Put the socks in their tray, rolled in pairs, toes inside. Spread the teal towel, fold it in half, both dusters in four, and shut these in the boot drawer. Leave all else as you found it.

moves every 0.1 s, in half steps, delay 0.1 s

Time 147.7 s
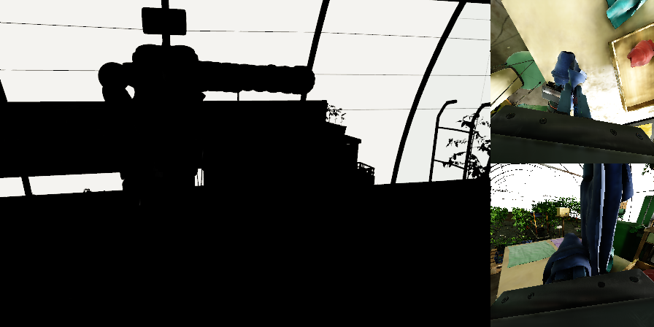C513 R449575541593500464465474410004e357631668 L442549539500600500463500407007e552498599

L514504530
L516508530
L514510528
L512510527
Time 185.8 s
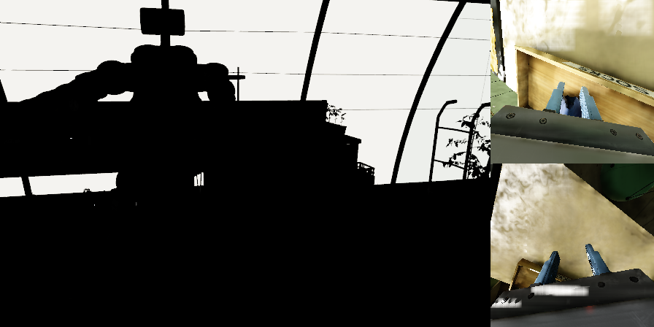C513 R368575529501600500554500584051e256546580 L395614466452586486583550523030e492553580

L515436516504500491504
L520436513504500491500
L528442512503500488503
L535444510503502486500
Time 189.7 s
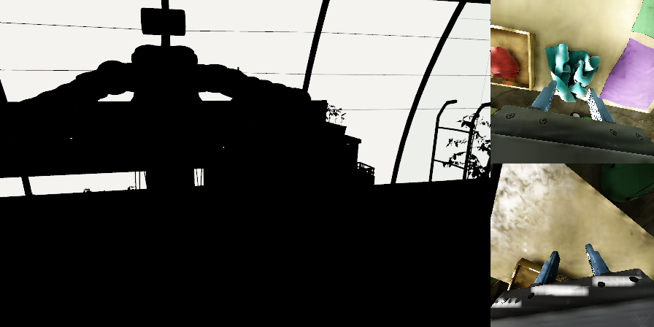C513 R371575528500600500547500588048e260546576 L500575485498600499597502524058e554520604

R559498476500464500500 L544488551497492514500
R557500476500464500500 L540486550497492512500
R555500475500466500497 L536486549495492511500
R555500475500466500500 L535490547495492511500
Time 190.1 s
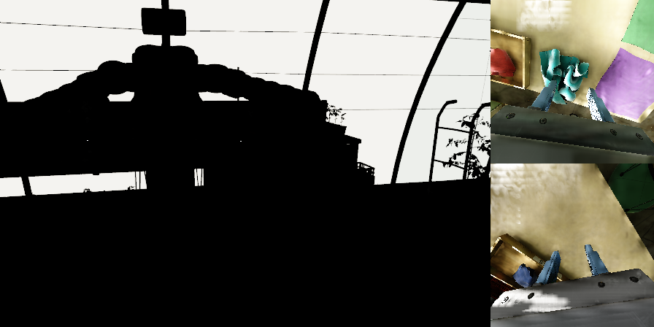C513 R382576523499600500526500597048e267545570 L507573494491600497595510528058e562521613

R559502474498464500500 L537488547497492512500
R559504474498464500500 L534490549497494512500e531506546
R561502475500464500500 L536490549497492512500e531500546
R561504475500464500500 L534490549497492512500e528504547
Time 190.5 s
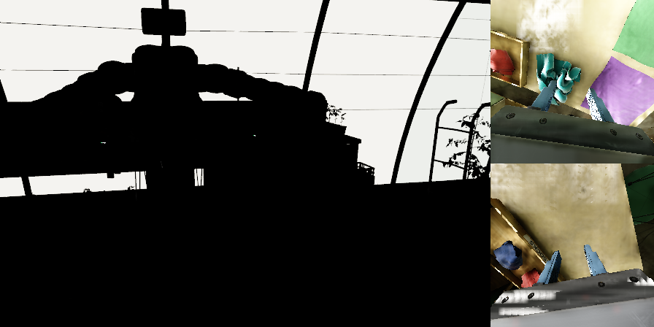C513 R394577517499600500500500600045e279546563 L515571504483598493593518533058e571523626

R561504475500466500497 L532490548495492511500
R563506473498466500500 L530490550495492511500
R568506472498466500500 L530490548495494513500
R573508469500464498500 L530490550495494513500
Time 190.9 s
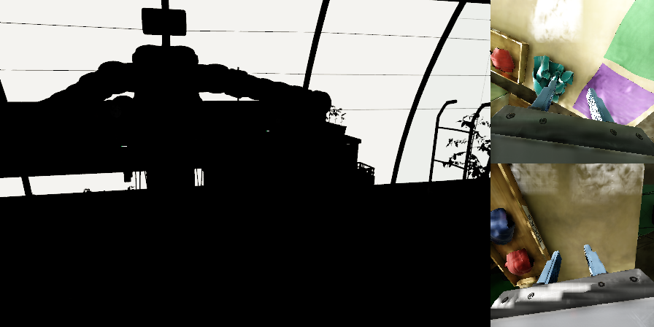C513 R408578511499600500475500597041e292546556 L522570514476596489589527538058e579523639

R576512470500464498500 L529492552493494511500
R576516470498466500500 L527490551493494511500
R579516469498466500500 L527492551493494513500
R579518467500466500500 L527490551493494513500
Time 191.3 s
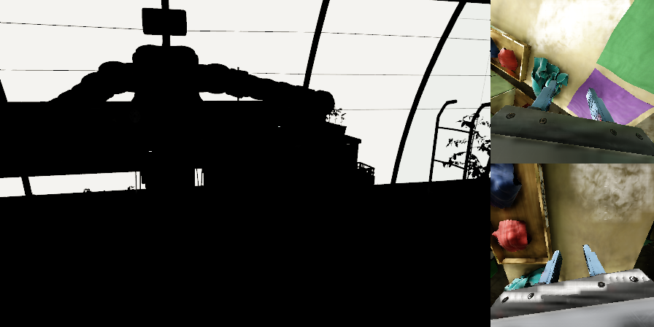C513 R426582503499600500447500585042e312545549 L530569525467593482583538540058e587522659

R579522469500466500500 L525490551495494511500
R576522472498466500500 L524490548495492511500
R572522473498466498500 L522492546493492513500
R567524474500464498500 L524492548493494513500
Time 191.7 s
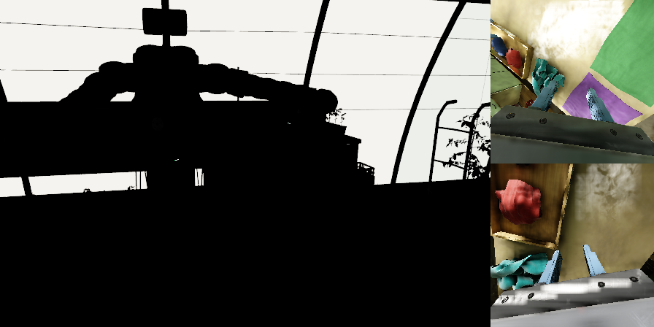C513 R441586497499600500430499571042e325544546 L535568534461589477578545542058e590521669

R561524477500466500500 L522492546493494513500
R553524481498466500500 L522494540495494511500
R547526484498466498500e566492497 L520494537495494511500e508486539
R538526486498476498500 L516494536493496511500
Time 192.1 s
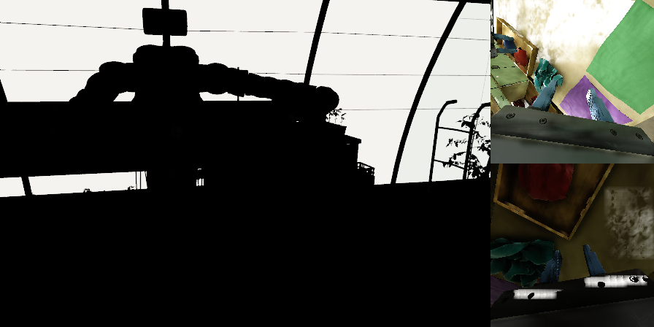C513 R456592492499600500414499551042e340543544 L541567544454584471572554544058e593518684

R536526488498484498500 L517492535494498509500
R531528491497490495500 L515494532496500507500
R533530491497490495500 L515494532494500507500
R526532492499490496500 L515496532494500509500
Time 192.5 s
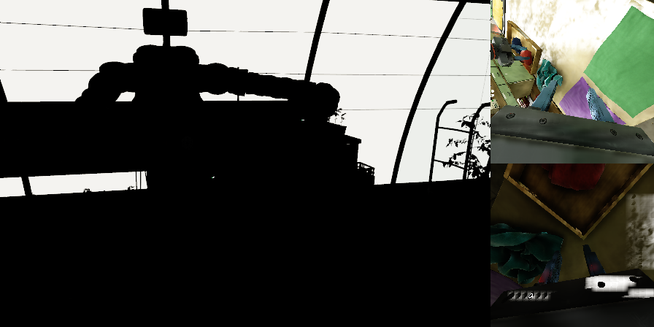C513 R465600489501600499407501537042e350543545 L545566551449579467567561543058e595513696

R528532494499490496500 L514494530494500509500
R522534495498490498500 L512496527496502507500
R519536496498490498500 L513494525496500507500
R515538497499490496500 L513494523494500507500
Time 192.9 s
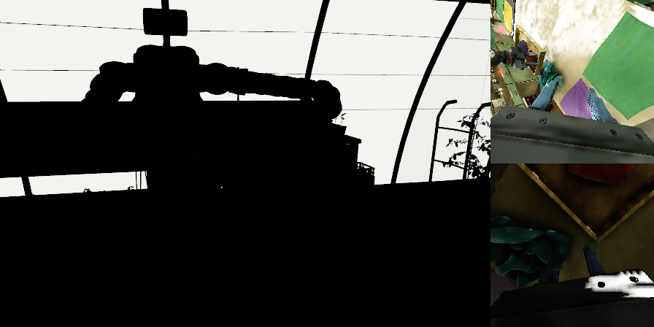C513 R470606487503600499405503531042e355545546 L548566557444575464563566540058e595510702

R509534498497490495500 L509494523494500507500
R502520500
L499496506
hold
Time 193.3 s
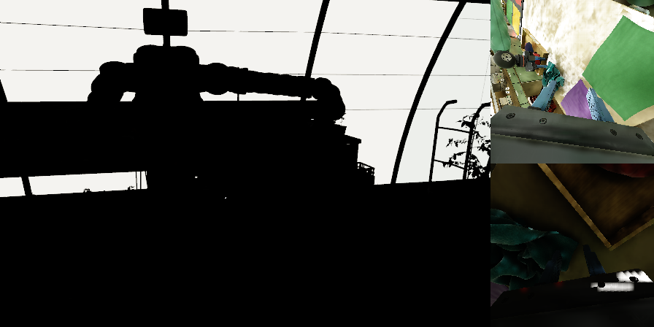C513 R472614487505600498403505524042e357549548 L551566561441571462560570538058e595508707

hold
R500496502
hold
R498494502 L496496501
R494494501 L494496501
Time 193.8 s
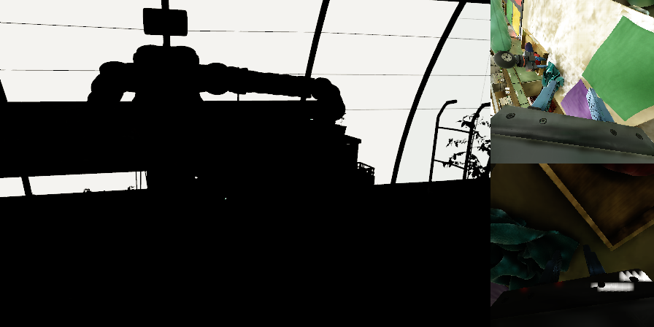C513 R473614487505600498403506525042e357549548 L551566561441571462560570538058e595508707

hold
hold
hold
R500510500500496500500
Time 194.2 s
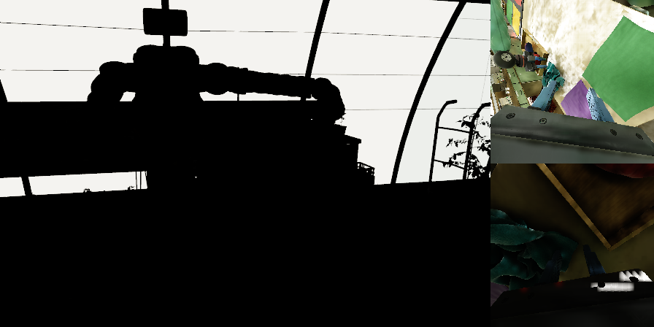C513 R472614486505600498403506525042e357549548 L551566561441571462560570538058e595508707

R500520498500494498500
R500524498500494498500
R498518498500494500500
R500516500500496500500 L497496503
